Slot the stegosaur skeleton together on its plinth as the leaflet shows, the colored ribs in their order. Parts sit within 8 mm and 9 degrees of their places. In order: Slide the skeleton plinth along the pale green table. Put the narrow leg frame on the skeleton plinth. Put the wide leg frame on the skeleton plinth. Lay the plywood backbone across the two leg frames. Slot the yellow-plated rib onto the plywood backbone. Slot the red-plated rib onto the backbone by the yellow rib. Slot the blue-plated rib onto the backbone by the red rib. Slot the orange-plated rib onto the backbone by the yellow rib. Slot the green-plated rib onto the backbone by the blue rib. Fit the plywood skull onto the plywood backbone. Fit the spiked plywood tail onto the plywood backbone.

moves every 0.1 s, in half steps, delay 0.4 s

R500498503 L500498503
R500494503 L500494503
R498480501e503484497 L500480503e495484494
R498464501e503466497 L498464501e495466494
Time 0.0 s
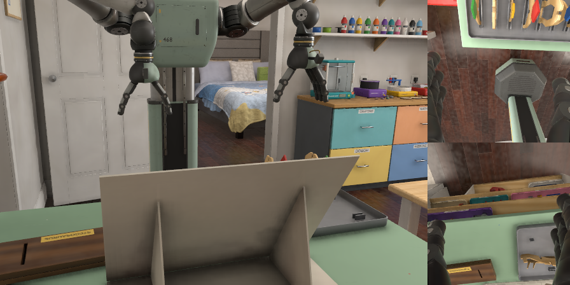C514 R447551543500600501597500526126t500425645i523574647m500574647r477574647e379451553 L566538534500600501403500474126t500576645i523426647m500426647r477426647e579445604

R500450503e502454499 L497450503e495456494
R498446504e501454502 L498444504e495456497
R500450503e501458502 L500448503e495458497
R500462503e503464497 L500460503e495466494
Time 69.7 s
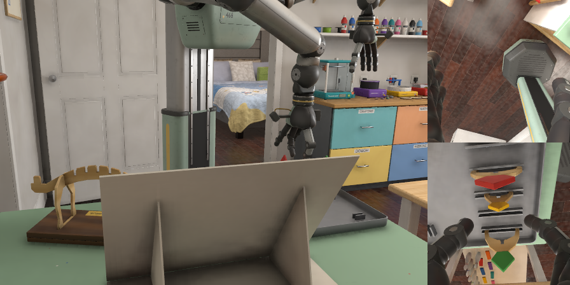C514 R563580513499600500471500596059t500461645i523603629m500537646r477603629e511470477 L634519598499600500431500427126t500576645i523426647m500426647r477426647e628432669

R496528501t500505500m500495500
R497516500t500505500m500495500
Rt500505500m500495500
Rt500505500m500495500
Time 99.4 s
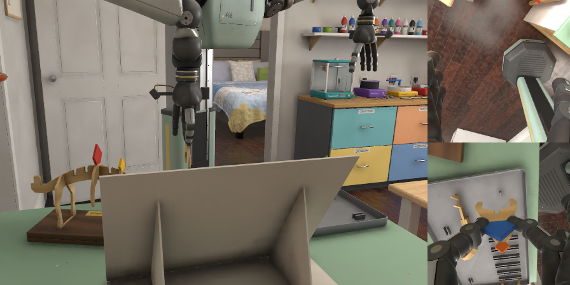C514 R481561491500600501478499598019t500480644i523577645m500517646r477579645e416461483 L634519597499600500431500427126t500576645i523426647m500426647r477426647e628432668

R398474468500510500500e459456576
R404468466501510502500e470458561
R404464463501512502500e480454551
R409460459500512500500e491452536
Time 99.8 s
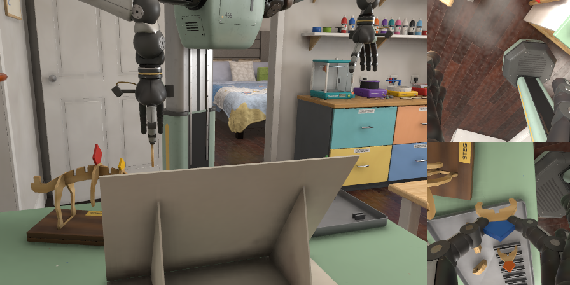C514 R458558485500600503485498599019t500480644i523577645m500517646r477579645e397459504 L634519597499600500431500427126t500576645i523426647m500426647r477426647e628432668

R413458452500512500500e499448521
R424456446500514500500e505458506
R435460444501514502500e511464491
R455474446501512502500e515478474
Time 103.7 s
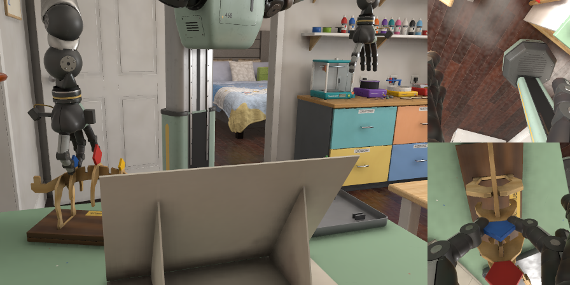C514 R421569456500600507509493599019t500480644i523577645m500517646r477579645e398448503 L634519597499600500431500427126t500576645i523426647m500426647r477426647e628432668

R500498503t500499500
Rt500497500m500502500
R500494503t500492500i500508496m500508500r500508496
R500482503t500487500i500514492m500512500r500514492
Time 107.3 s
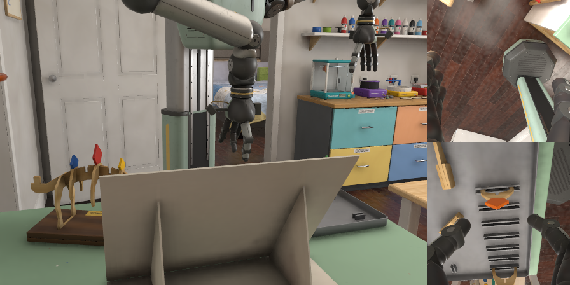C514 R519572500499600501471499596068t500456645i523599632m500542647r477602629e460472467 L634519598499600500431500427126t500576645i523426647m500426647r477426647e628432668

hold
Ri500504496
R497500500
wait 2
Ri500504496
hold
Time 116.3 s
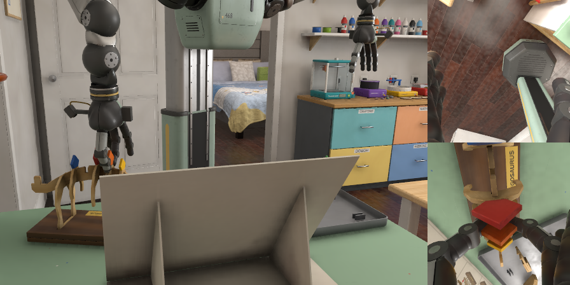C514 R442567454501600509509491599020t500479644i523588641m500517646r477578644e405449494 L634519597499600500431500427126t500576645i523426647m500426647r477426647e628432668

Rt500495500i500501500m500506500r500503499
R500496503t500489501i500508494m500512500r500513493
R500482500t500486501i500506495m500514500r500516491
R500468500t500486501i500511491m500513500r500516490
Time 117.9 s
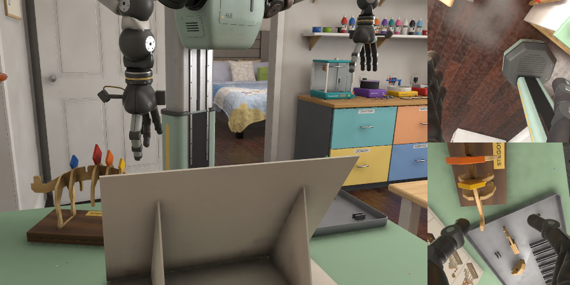C514 R462559461500600508504492600069t500456645i523599632m500542647r477600631e408452491 L634519597499600500431500427126t500576645i523426647m500426647r477426647e628432668

R598496543497490500500e577552454
R598496546497490500500e585544455
R597496544497490500500e593528456
R597500547498490501500e603512455
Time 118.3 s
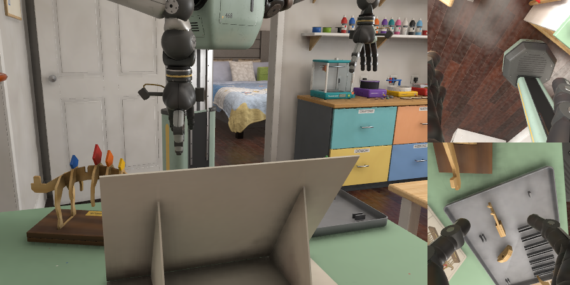C514 R483558470500600506497494600069t500456645i523599633m500542647r477603629e417462483 L634519597499600500431500427126t500576645i523426647m500426647r477426647e628432668

R595500546498490501500e607502460
R594500547499490498500e612496469
R592502548499492498500e614484475
R592504548499492498500e621476483
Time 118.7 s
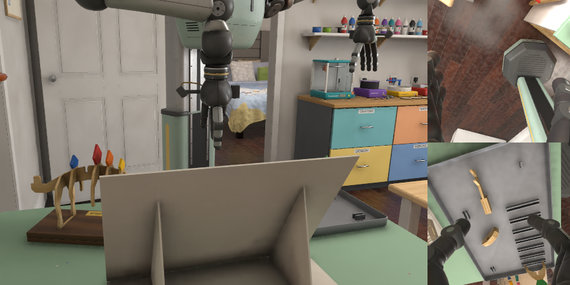C514 R505558479500600504489496599069t500456645i523599633m500542647r477602630e434471474 L634519597499600500431500427126t500576645i523426647m500426647r477426647e628432668

R595506548499492498500e629470492
R596506550499494498500e631458500
R595508548499494498500e632454512
R592508548500494500500e626468523
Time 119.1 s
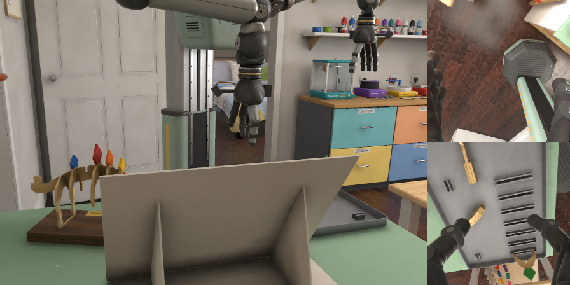C514 R525558489500600503482497598069t500456645i523599633m500542647r477602630e458470467 L634519597499600500431500427126t500576645i523426647m500426647r477426647e628432668

R591510547500494500500e611494530
R591512547499494498500e600510536
R589512548e598514543
R592514548499496498500
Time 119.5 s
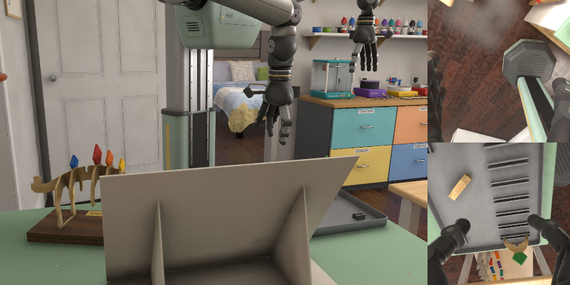C514 R546560500500600502477498597069t500456645i523599633m500542647r477602630e486461467 L634519598499600500431500427126t500576645i523426647m500426647r477426647e628432668

R586516543499496498500
R577516540
R557516531
R541516521
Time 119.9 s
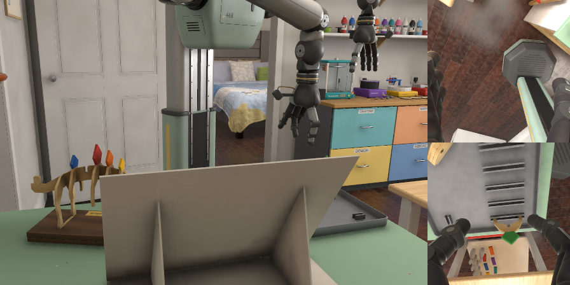C514 R566563510499600501473499596069t500456645i523599633m500542647r477602630e509461475 L634519598499600500431500427126t500576645i523426647m500426647r477426647e628432669

R519516510
R504518505
hold
R497502500
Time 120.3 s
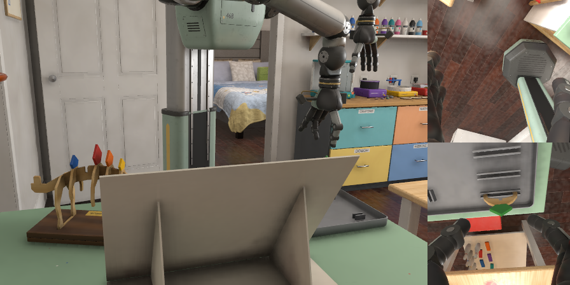C514 R583567519499600501472499596069t500456645i523599633m500542647r477602630e525465485 L634519598499600500431500427126t500576645i523426647m500426647r477426647e628432669

hold
hold
hold
hold
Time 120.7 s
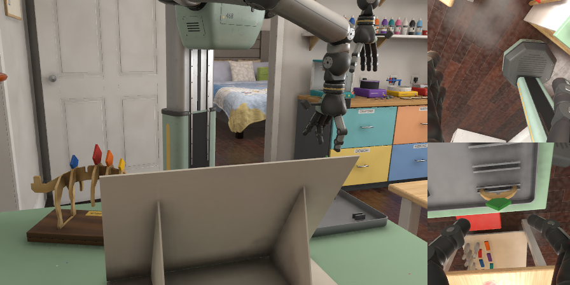C514 R586570520499600501472499596069t500456645i523599633m500542647r477602630e528468488 L634519598499600500431500427126t500576645i523426647m500426647r477426647e628432668

R496500498
hold
R494498499
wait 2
R497514500t500502500m500498500
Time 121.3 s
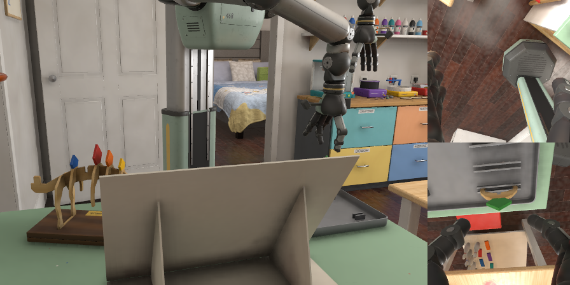C514 R586571520500600501472499596069t500456645i523599633m500542647r477602630e527468488 L634519598499600500431500427126t500576645i523426647m500426647r477426647e628432669

R496530501t500505500m500495500
R494546502
R497550503t500505500m500495500
R497548503t500505500m500495500
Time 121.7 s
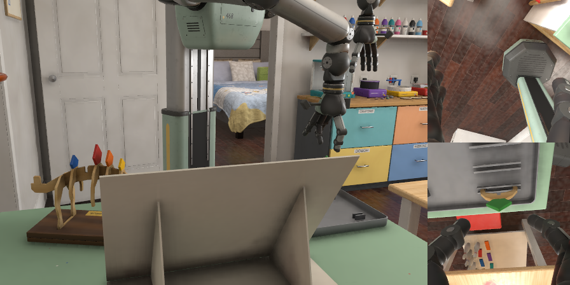C514 R586571520500600501472499596069t500456645i523599633m500542647r477602630e527468488 L634519598499600500431500427126t500576645i523426647m500426647r477426647e628432669

R496542501t500505500m500495500
R496534501t500505500m500495500
R497526500t500505500m500495500
R497516500t500505500m500495500
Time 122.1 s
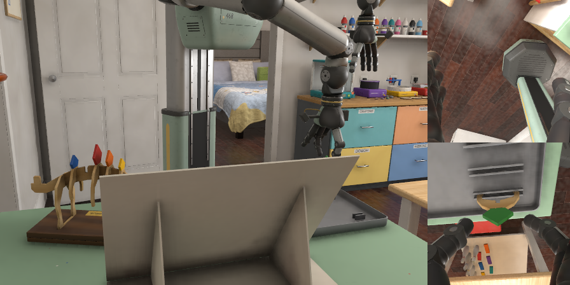C514 R586581520499600501471499596059t500460645i523599633m500537647r477602630e528473490 L634519598499600500431500427126t500576645i523426647m500426647r477426647e628432669

Rt500505500m500495500
Rt500505500m500495500
Rt500505500m500495500
Rt500505500m500495500
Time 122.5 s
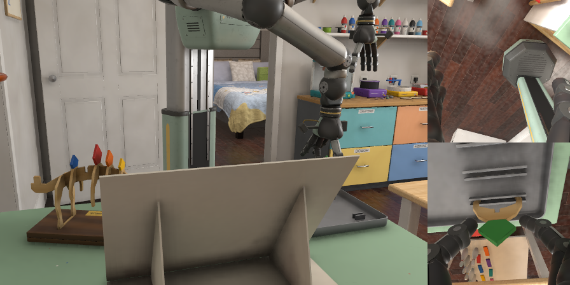C514 R586588520500600501471499596049t500465645i523599633m500532647r477602630e528478491 L634519598499600500431500427126t500576645i523426647m500426647r477426647e628432669

Rt500505500m500495500
Rt500505500m500495500
Rt500505500m500495500
Rt500505500m500495500
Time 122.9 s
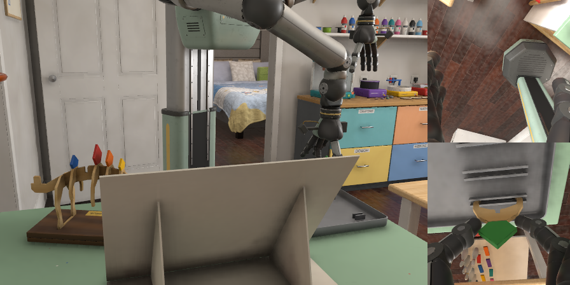C514 R586588520500600501471499596038t500471645i523599633m500526647r477602630e528478492 L634519598499600500431500427126t500576645i523426647m500426647r477426647e628432669

Rt500505500m500495500
Rt500503499i500504497m500495498
Rt500508497i500501499m500485494r500498501
R497500500t500514495i500498502m500476490r500495504
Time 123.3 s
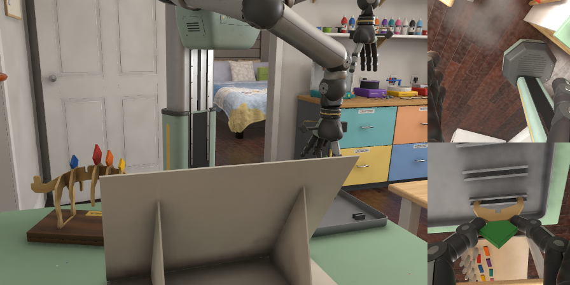C514 R586588520500600501472499596028t500476645i523599633m500521647r477602630e528478492 L634519598499600500431500427126t500576645i523426647m500426647r477426647e628432669

Rt500515494i500493505m500476489r500492506
Rt500515494m500476490r500494505
Ri500494505r500496503
R497500500t500514495i500493504r500498501
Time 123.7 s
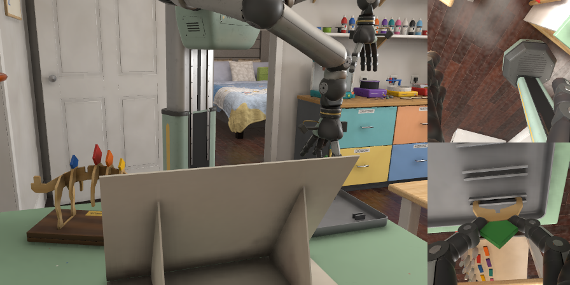C514 R586588520500600501471499596024t500478645i523600632m500519646r477600632e528478492 L634519598499600500431500427126t500576645i523426647m500426647r477426647e628432668

R497486500i500493504
R496472498i500493504e502480496
R493470498i500493504r500502499e499474493
R483476496i500493504e488482486
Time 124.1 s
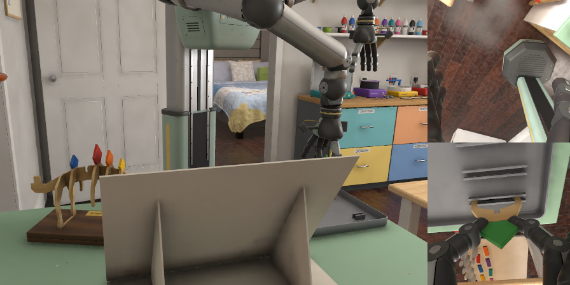C514 R586588521500600501471499596022t500479644i523593637m500519646r477590639e528478492 L634519598499600500431500427126t500576645i523426647m500426647r477426647e628432668

R464480488i500493504
R446480480
R425480469
R408480465502502499500
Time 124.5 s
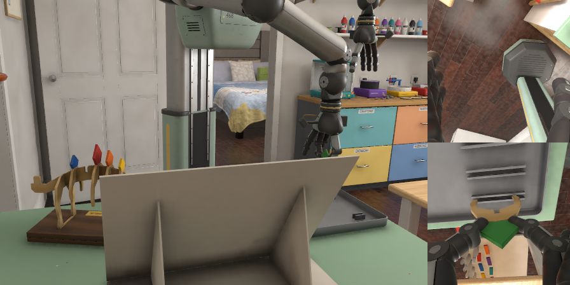C514 R585583520500600501471499596021t500479644i523585642m500518646r477585642e528475490 L634519598499600500431500427126t500576645i523426647m500426647r477426647e628432668

R398478462502504499500
R398480462501504502500e415478454
R400482461501504502500
R403482461500504500500
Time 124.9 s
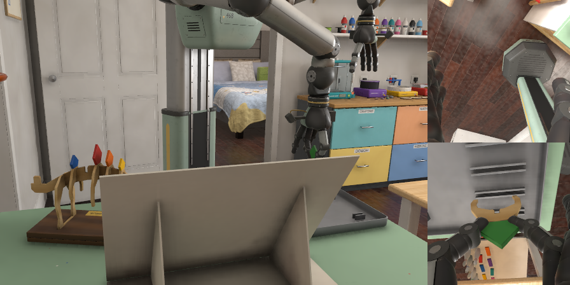C514 R572579515500600501472499596021t500479644i523579645m500518646r477589640e519472482 L634519598499600500431500427126t500576645i523426647m500426647r477426647e628432668

R400482461500504500500
R397482461501504502500
R396482459501504502500e391478484
R397482461501504502500
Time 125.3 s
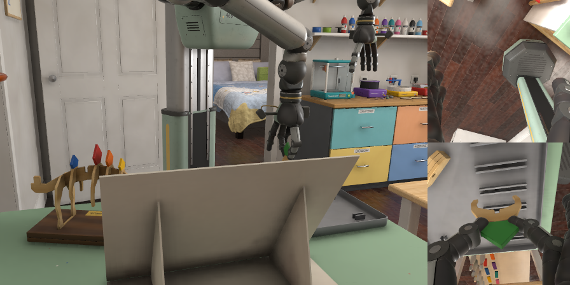C514 R551575506501600501475499597021t500479644i523579645m500518646r477589640e499468471 L634519598499600500431500427126t500576645i523426647m500426647r477426647e628432669

R400482461501504502500
R399482460501506502500
R400480461500506500500
R397478461500506500500
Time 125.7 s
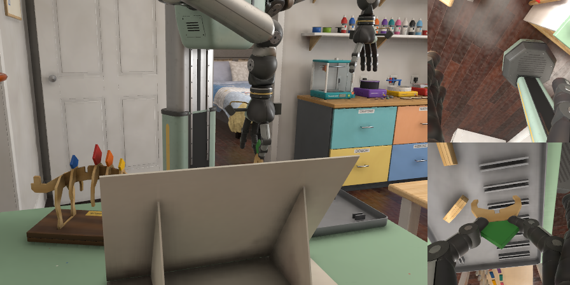C514 R529571497500600502478498597021t500479644i523579645m500518646r477589640e475464466 L634519598499600500431500427126t500576645i523426647m500426647r477426647e628432669

R400478461501506502500
R400476461501508502500
R403472461500508503500
R404466463501508502500
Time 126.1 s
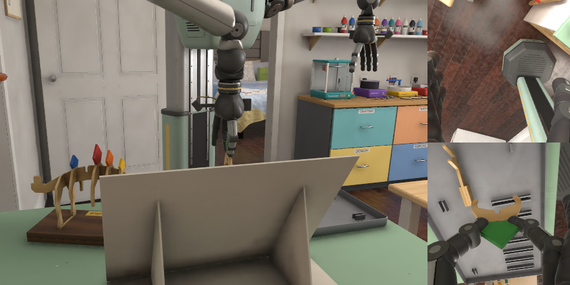C514 R508567488501600502482498598021t500479644i523579645m500518646r477589640e448461468 L634519597499600500431500427126t500576645i523426647m500426647r477426647e628432668

R408460465500510500500
R408452465500512500500
R415444467501512502500
R420438470501512502500e451494554
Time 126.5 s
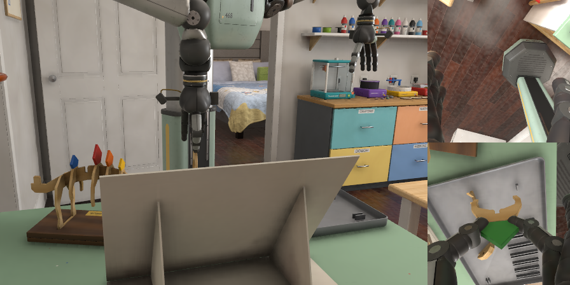C514 R487561480500600503487497599021t500479644i523579645m500518646r477589640e422460479 L634519597499600500431500427126t500576645i523426647m500426647r477426647e628432668

R433440475501510502500e466472541 Le500496497
R444446479501508502500e479454528 Le500500497
R446446480501508502500e485450526
R438442476501508502500e482446531
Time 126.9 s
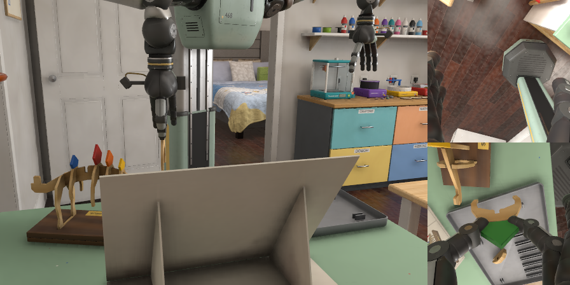C514 R468550471501600504496496600021t500479644i523579645m500518646r477589640e404461495 L634519598499600500431500427126t500576645i523426647m500426647r477426647e628432668

R424438472501510502500e483442535
R416452471501510502500e488434536
R417474473500508500500e497436528
R426504473e504446517
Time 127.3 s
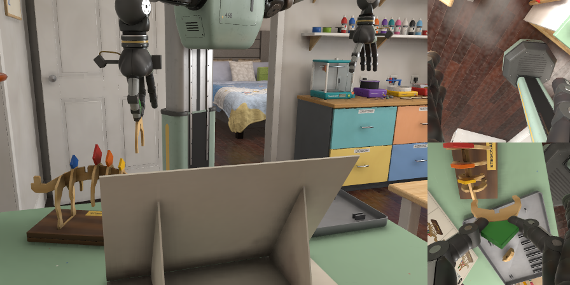C514 R455538466501600505502495600021t500479644i523579645m500518646r477589640e398453503 L634519597499600500431500427126t500576645i523426647m500426647r477426647e628432668

R438532476500502500500e512464498
R450564484e511492485
R461586488e507510481
R476590494e508524475
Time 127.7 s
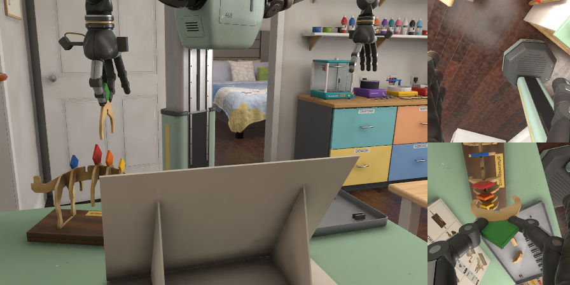C514 R438530459501600506508494599021t500479644i523579645m500518646r477589640e395439511 L634519598499600500431500427126t500576645i523426647m500426647r477426647e628432668

R489580499
R497562503
R498542504
R500518503
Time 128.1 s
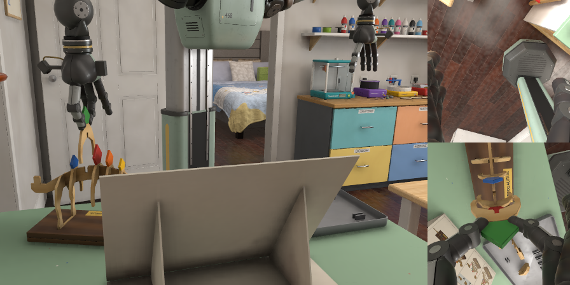C514 R428546455501600507509493599021t500479644i523579645m500518646r477589640e397436509 L634519597499600500431500427126t500576645i523426647m500426647r477426647e628432668

hold
hold
hold
hold
